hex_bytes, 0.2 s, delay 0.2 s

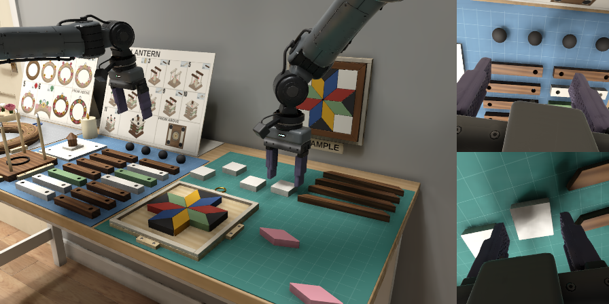R 131 379 845, -1 100 0, 79 1 -61, 62. L -264 279 1076, 10 99 13, 79 0 -62, 94. Base. Camera 1219, 0 35 94, 100 1 0

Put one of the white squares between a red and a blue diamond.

8018038177F58117FC563800800800800800800000800800800
